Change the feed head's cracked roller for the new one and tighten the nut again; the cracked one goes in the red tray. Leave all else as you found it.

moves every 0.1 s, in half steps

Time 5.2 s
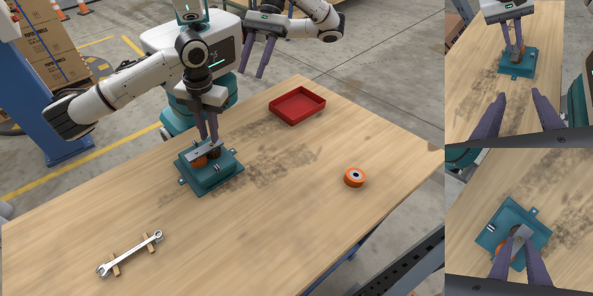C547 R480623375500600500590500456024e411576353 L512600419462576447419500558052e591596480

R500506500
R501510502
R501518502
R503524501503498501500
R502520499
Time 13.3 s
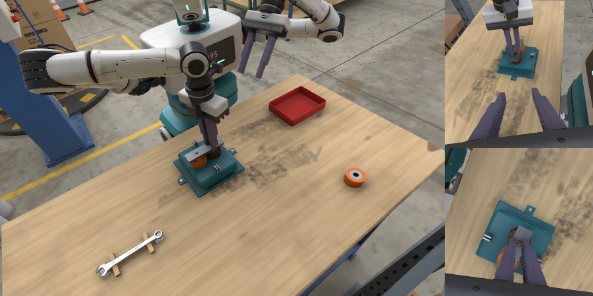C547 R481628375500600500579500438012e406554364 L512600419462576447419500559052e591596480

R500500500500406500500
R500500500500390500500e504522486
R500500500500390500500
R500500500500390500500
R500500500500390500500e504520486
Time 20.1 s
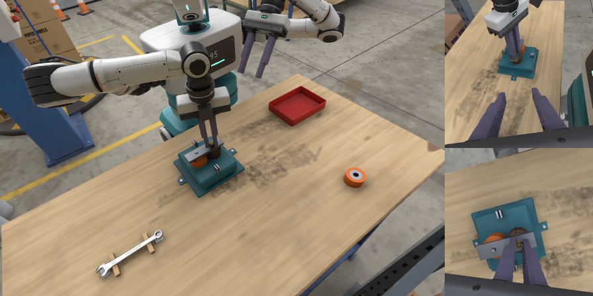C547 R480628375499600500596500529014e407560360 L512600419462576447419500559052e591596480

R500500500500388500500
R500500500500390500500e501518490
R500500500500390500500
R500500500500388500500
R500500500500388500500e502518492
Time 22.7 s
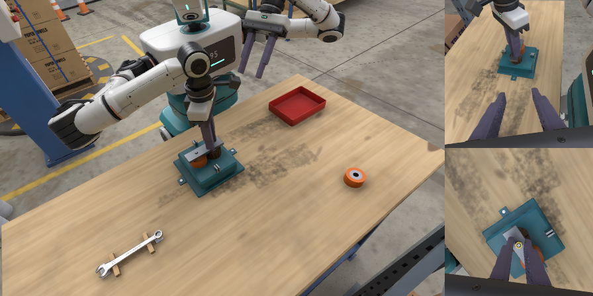C547 R481628375501600500486500401021e412581352 L512600419462576447419500559052e591596481

R500500500500546500500
R500500500500592500500e496484505
R500500500500610500500
R500498500500612500500
R500500500500612500500e494480506
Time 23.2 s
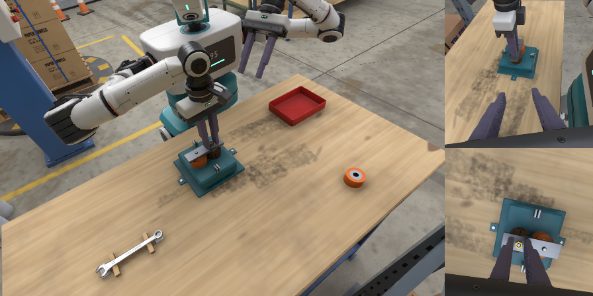C547 R481628375500600500421500438021e411578352 L512600419462576447419500558052e591596481

R500500500500610500500
R500500500500610500500
R500500500502610499500e495482508
R500500500502612499500
R500498500500612500500
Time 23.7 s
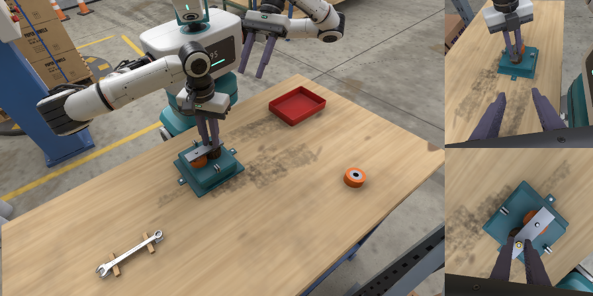C547 R480628375500600500412500547021e410573354 L512600419462576447419500559052e591596480

R500500500500610500500
R501500502500610500500e493480509
R498500501500612500500
R500500500500610500500
R500500500500610500500e493480509
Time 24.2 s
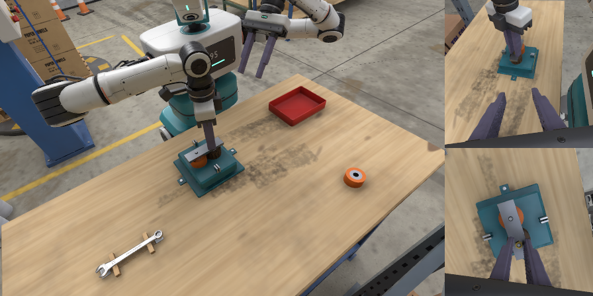C547 R480628375499600500496500600021e409569356 L512600419462576447419500558052e591596480

R500500500500612500500
R500500500500612500500
R500500500500610500500e495478512
R500500500500610500500
R500500500500610500500
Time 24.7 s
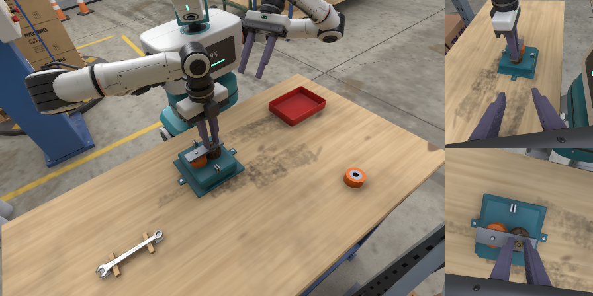C547 R481628375500600501579500562021e407563359 L512600419462576447419500559052e591596480

R500500500498610501500
R500500500500612500500e498474515
R501500502500612500500
R500498500500606500479
R500500500500586500500
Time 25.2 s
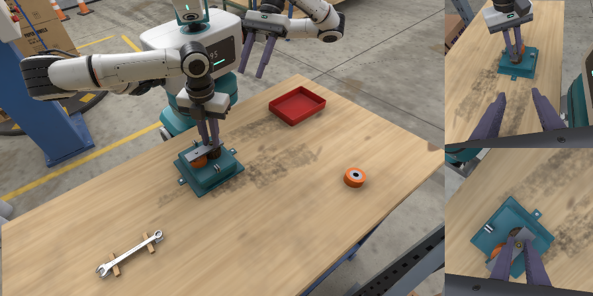C547 R481628375500600501590500457021e407557362 L512600419462576447419500559052e591596480

R500500500500564500500
R500500500500534500500
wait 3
R500500500500500500500
hold
hold
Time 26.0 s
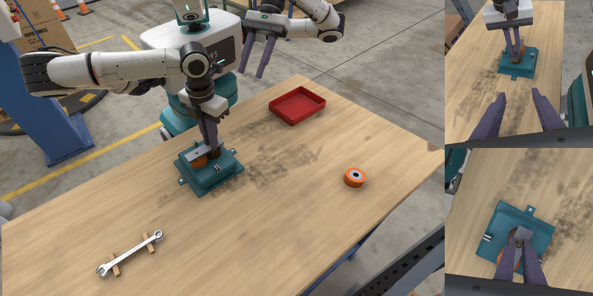C547 R481628375500600501579500438014e406555363 L512600419462576447419500558052e591596480

R500500500500454500500e501504497
R500500500500408500500
R500500500500390500500
R500500500500388500500
R500500500500390500500e502520487
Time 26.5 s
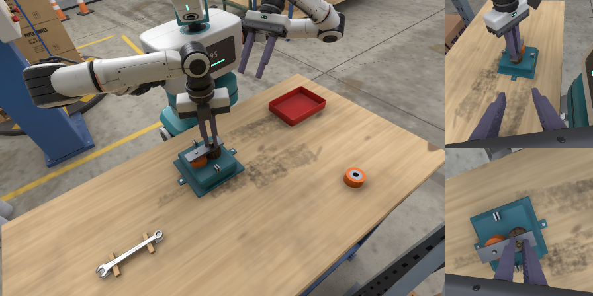C547 R480628375500600500600500509014e407560361 L512600419462576447419500558052e591596480

R500500500500390500500
R500500500500388500500
R500500500500388500500e501518490
R500500500500390500500
R500500500500390500500
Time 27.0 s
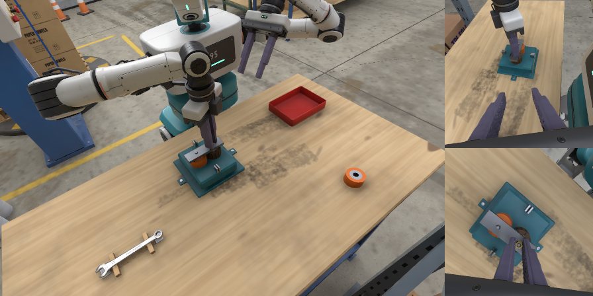C547 R480628375499600500532500595014e408565358 L512600419462576447419500559052e591596480

R500500500500390500500
R500500500500390500500e502516492
R500500500500388500500
R500500500500388500500
R500500500500390500500e503518494
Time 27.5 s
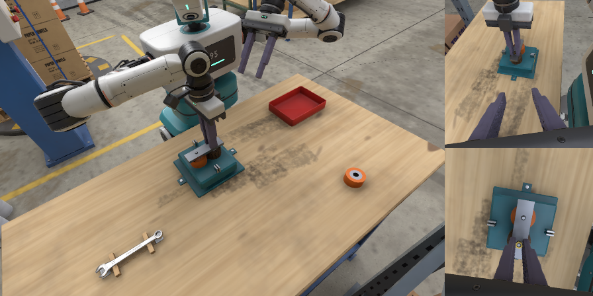C547 R480628375500600499434500575014e409571355 L512600419462576447419500558052e591596481

R500502500500390500500
R500502500500388500500
R500502500501388502500e506514494
R500500500501390502500
R500502500500390500500
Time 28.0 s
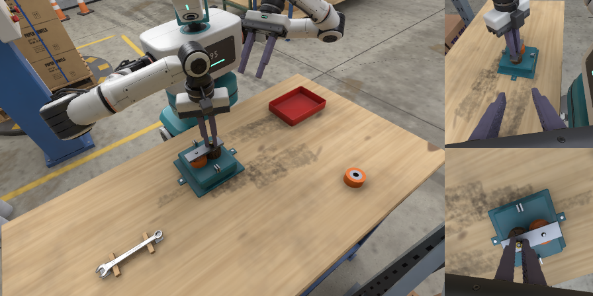C547 R481628375500600500402500481012e410575353 L512600419462576447419500558052e591596480

R500502500500390500500e506518494
R500502500500388500500
R500502500500388500500e504516495
R500502500498394501510
R500502500498412501509
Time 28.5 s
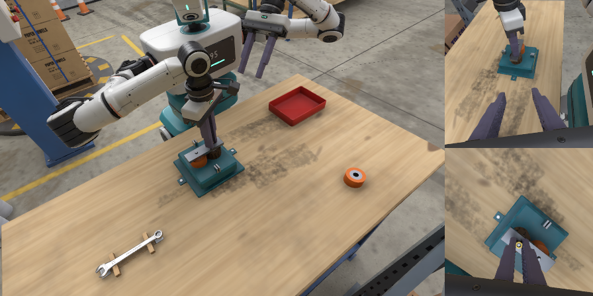C547 R481628375500600500464500407012e412580352 L512600419462576447419500558052e591596480

R500502500500436500500
R500502500500466500500
hold
hold
hold
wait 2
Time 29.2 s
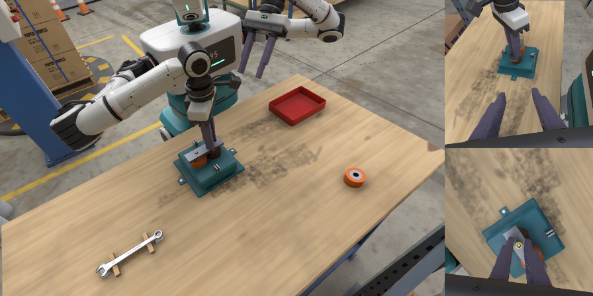C547 R481628375500600500486500401021e412582351 L512600419462576447419500559052e591596480

R500500500500546500500e493484504
R500500500500592500500
R500498500500610500500
R500500500502612499500
R500500500500612500500e491482505
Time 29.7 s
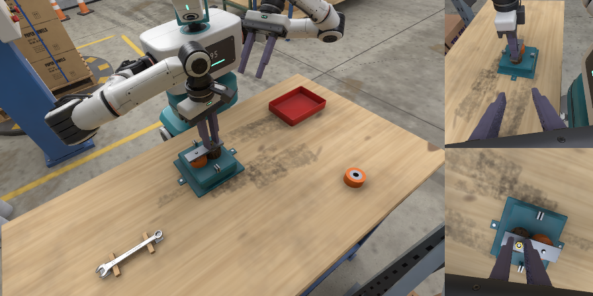C547 R481628375500600500428500430021e411578352 L512600419462576447419500559052e591596480

R500500500500610500500
R501500502500610500500
R500500500500612500500e492480507
R500500500500612500500
R500500500500610500500
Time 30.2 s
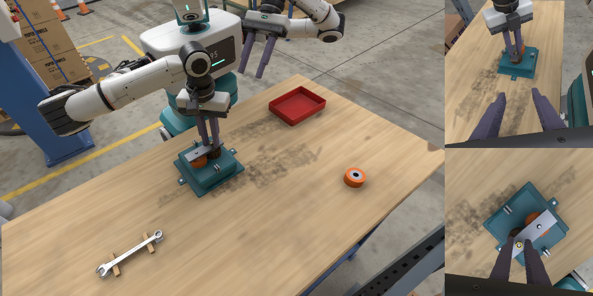C547 R481628375500600500407500537021e410573354 L512600419462576447419500559052e591596480

R500500500500610500500
R500498500499610498500e493480509
R500500500499610498500
R500500500500612500500
R500500500502612499500e494480510
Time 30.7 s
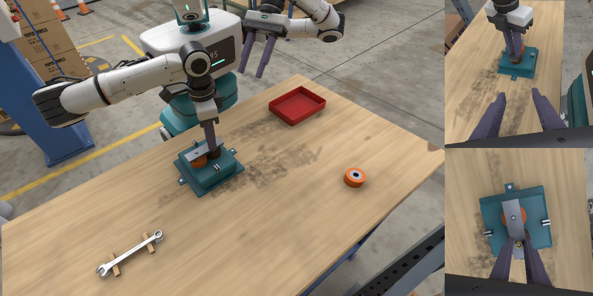C547 R481628375499600500486500599021e409569356 L512600419462576447419500559052e591596480

R500500500500610500500
R498500501500610500500
R500500500500610500500e494480510
R500500500500612500500
R500500500500612500500
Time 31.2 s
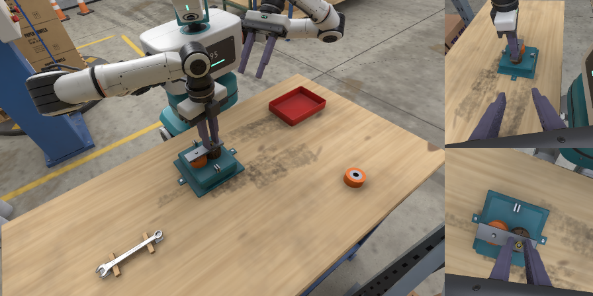C547 R480628375499600500572500570021e407563359 L512600419462576447419500559052e591596480

R500500500500610500500e496476514
R500500500500610500500
R500500500500610500500
R500500500500606500479
R500500500500588500500e499478514
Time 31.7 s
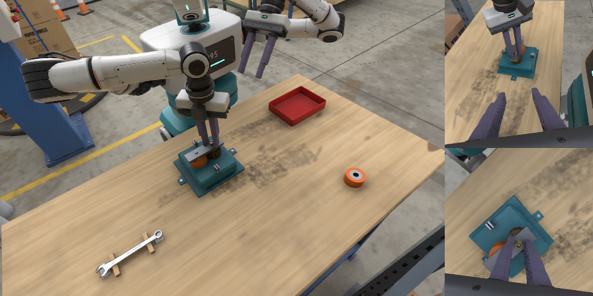C547 R480628375500600501593500464021e406557362 L512600419462576447419500559052e591596480

R500500500500564500500
R500498500500534500500
hold
hold
hold
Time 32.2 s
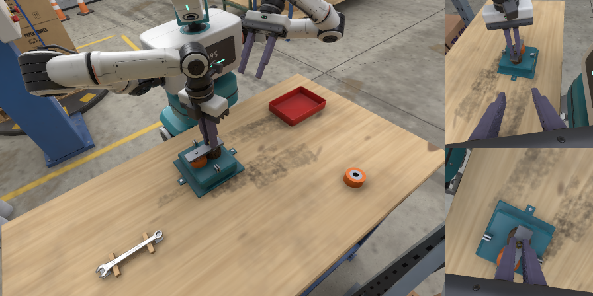C547 R480628375500600500578500438012e406555364 L512600419462576447419500559052e591596480

hold
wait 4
R501494502500494500500
R501492502500486500500
R501492502500488500500
R501492502500486500500
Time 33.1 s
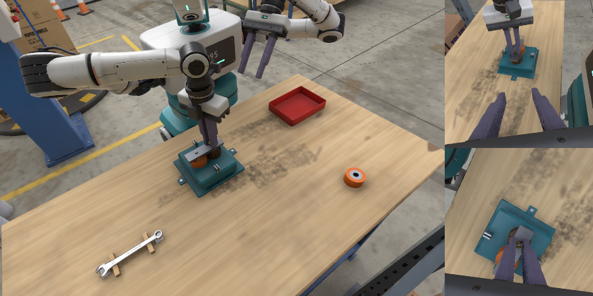C547 R480628375500600501583500444012e406555363 L512600419462576447419500558052e591596480

R501492502500450500500
R501492502500412500500
R501492502500394500500e503518489
R501492502499388498500e501516490
R501492502499388498500e503518489
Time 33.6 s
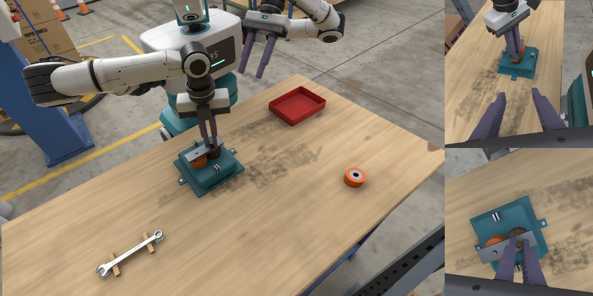C547 R480628375500600500598500517012e407560361 L512600419462576447419500559052e591596480

R501492502500390500500e502520487
R501492502500390500500e503520489
R501492502500388500500e503520489
R501492502500388500500e504518491
R500492500502390499500e502518492
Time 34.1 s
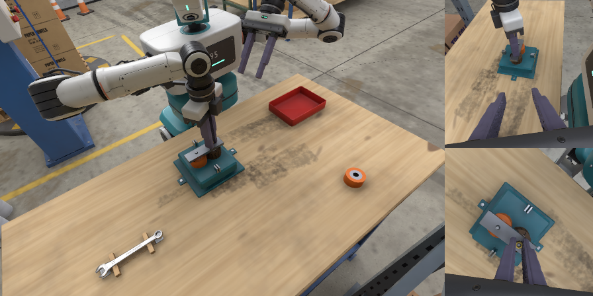C547 R481628375499600500534501594012e408566357 L512600419462576447419500558052e591596480

R500492500502390499500e502518492
R500492500500390500500e505516492
R500494500500388500500e505516492
R500494500500388500500
R500494500499390498500
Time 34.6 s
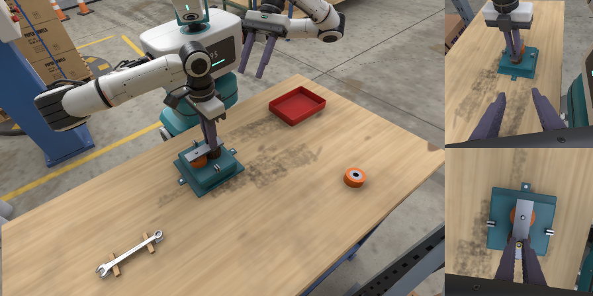C547 R481628375499600500436500576012e409571355 L512600419462576447419500559052e591596480

R500494500500390500500e504512495
R500494500500390500500
R502494499500388500500
R502494499500388500500
R502494499500390500500e504512495
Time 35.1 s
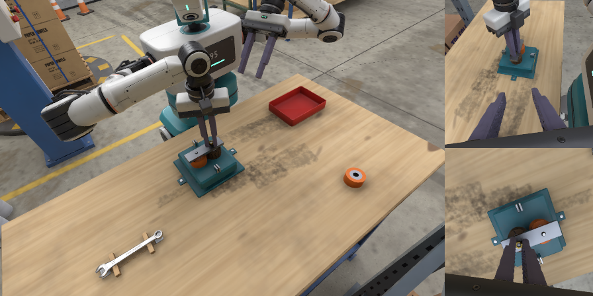C547 R480628375500600500402500482012e411577353 L512600419462576447419500559052e591596480

R502494499500390500500
R502494499499392498500
R502494499499412498500
R502494499500438500500e502502499
R503494501500466500500
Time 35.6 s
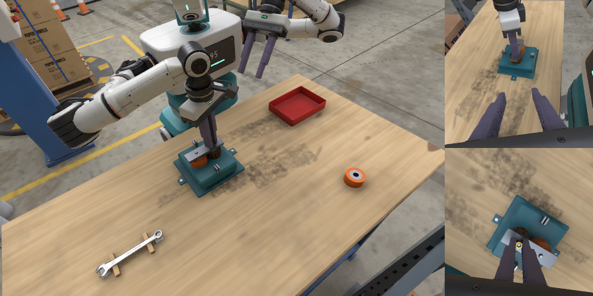C547 R480628375500600501449500414012e412580352 L512600419462576447419500558052e591596480

hold
hold
R502494499499454498500
R502494499499412498500
R503494501499414498500
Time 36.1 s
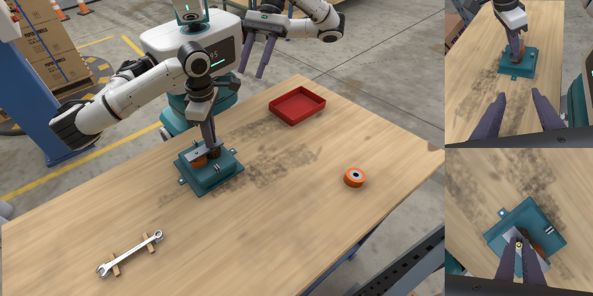C547 R480628375500600501476501403012e412582351 L512600419462576447419500558052e591596480

R503494501499438498500
R503494501500466500500
hold
hold
R498502501
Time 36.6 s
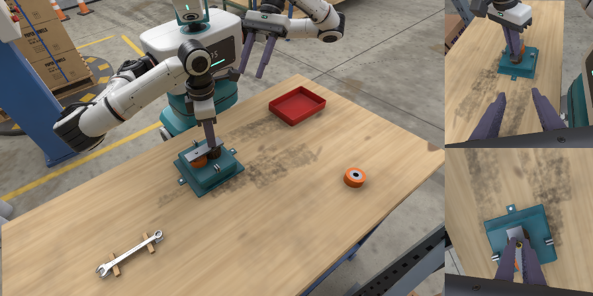C547 R481627375500600500515500401012e414583351 L512600419462576447419500559052e591596480

Re494494501
R498496501500500500500
R497486499 L499500498
R491478493497506499500 L492504491500502500500
R485474486495512499500 L484508481502504499500
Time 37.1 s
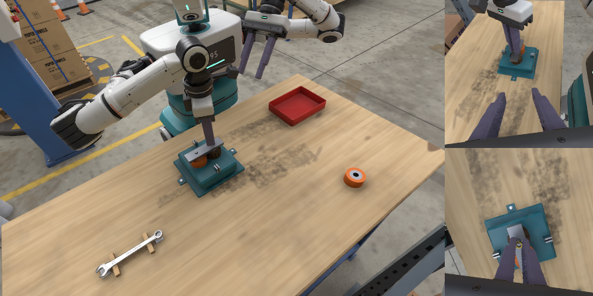C547 R480624375501600500513499401012e412581352 L512600418461575447419500559052e591596479

R472476477489518497500 L472516465502506499500
R462482471486524496500 L462522451501510497500
R456488465485530495500e447490513 L450530439502514496500
R452494461485532495500e437484519 L444532429502514496500
R450496460484534493500e437494519 L442534425502514499500
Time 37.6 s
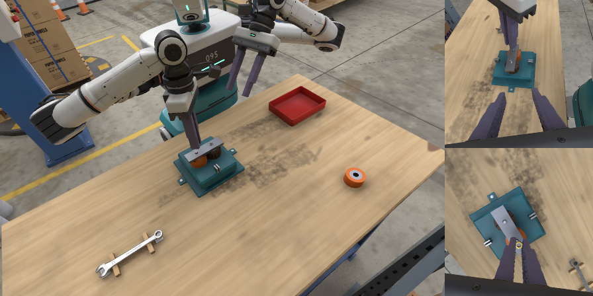C547 R470620367503599487489487401012e400578355 L500607404458578453426500567052e584597463

R452496461483534491500e443506518 L442534425502514499500
R452498461483532491500e441512519 L442534425501514497500
R452496461485532490500 L442534425501516497500
R452496461484532489500 L442534425501516497500
R452496461484532489500 L443534427502514499500
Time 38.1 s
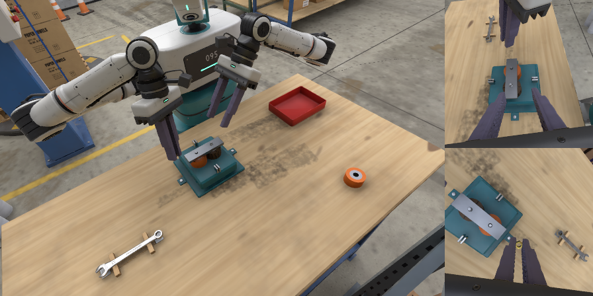C547 R458619357506596472460477411012e384582360 L486616386454580461435500576052e570600445

R452496461485532486500 L450530435500512500500
R452494461485530486500 L457526444500510500500
R452494461485530483500 L469516460500508500500
R452494461485530483500 L480510475
R457496467486526485500 L490504487498502501500
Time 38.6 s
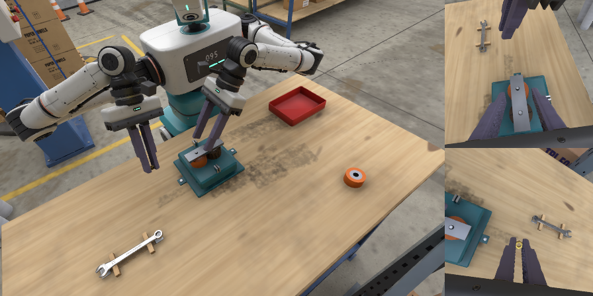C547 R444618346509590457433473431012e369590369 L474623371451581467444499583052e559601436

R463496473490522487500
R474496480492516491500
R485498486494510494500
R493500492
hold
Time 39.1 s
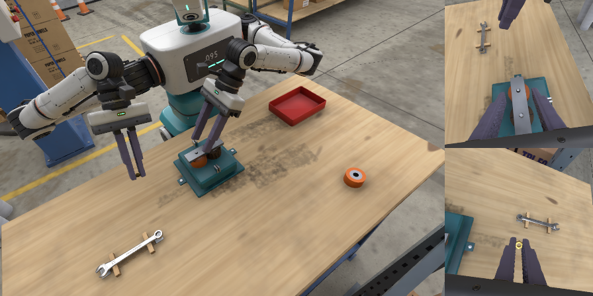C547 R436617341509585448421475445012e363594375 L473623370451581467444500583052e559601436

R500500500500500500500
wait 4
R498502501
hold
R500500500
hold
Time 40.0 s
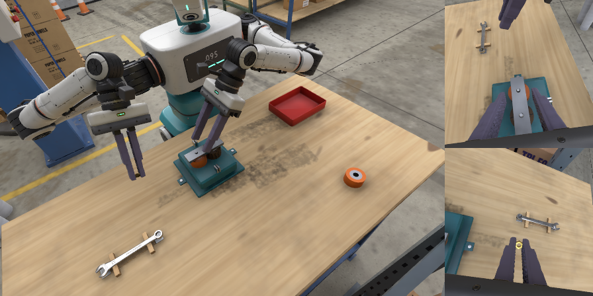C547 R436617341509585448421475445012e363594375 L473623370451581467444500583052e559601436

hold
L502504499
L502508499
L503518501
L503524501
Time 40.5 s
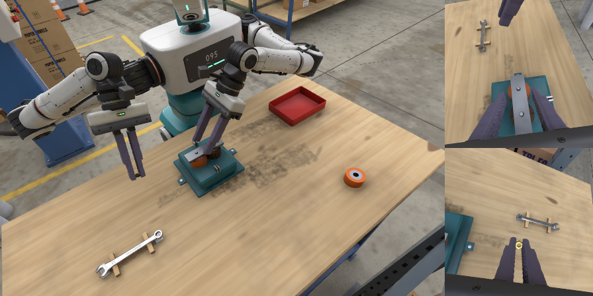C547 R436617341509585448421475445012e363594375 L474626370451581467444500583052e559602436

L500522500
L500514500
L500506500
L500502500
hold
L500500500500500500460
L500500500500500500460
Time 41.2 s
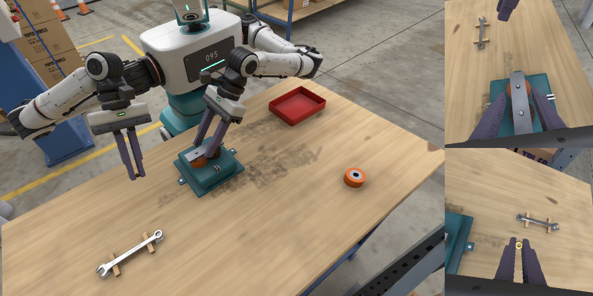C547 R436617341509585448421475445012e363594375 L474629370451581467444500583052e560604437

L500500500500500500460
hold
L500500500500500500460
L500500500499500498469
hold
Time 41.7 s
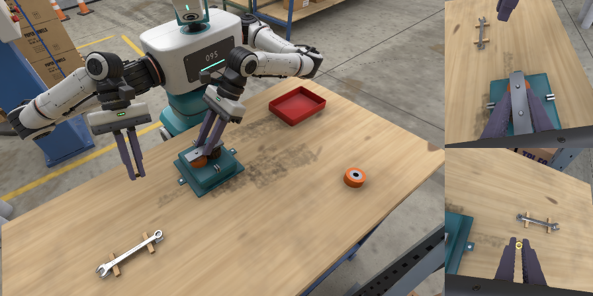C547 R436617341509585448421475445012e363594375 L474629370451581467444500583032e560604437

L500500500500500500500
hold
hold
L500496500
L500490500
L500476500
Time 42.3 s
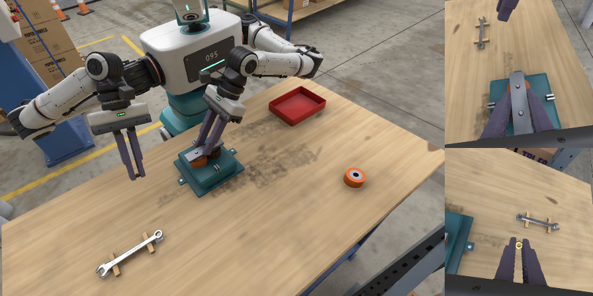C547 R436617341509585448421475445012e363594375 L474628370451581467444500583032e560604437

L500462500
L507454496
L515454491
L532470479
L549494469
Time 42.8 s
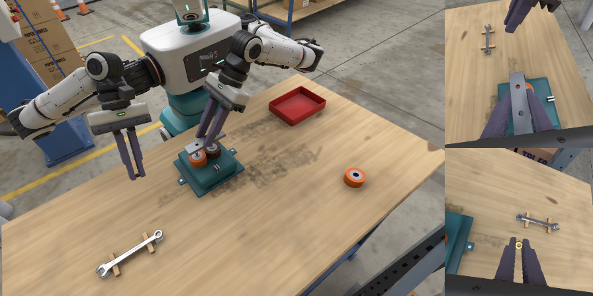C547 R436617341509585448421475445012e363594375 L477618368451581467444500583032e559598436

L565518457
L575534451
L581542448
L579546449
L569552455
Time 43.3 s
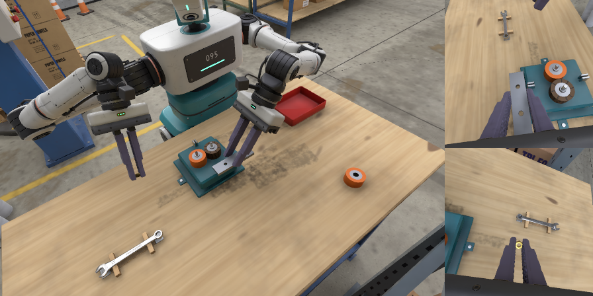C547 R436617341509585448421475445012e363594375 L497627355451581467444500583032e562603438

L556558465
L537562476
L522562487
L510554494
L503542498
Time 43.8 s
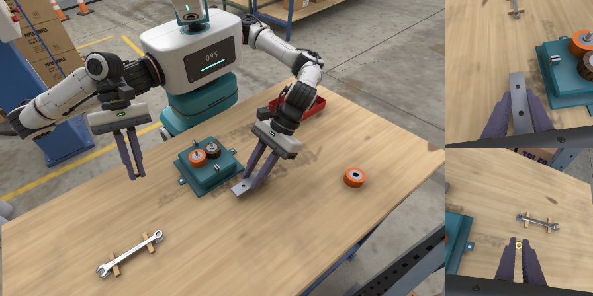C547 R436617341509585448421475445012e363594375 L507644349451581467444500583032e562610440

L498526501
L498512501500500500521
hold
L500502500
L500500500
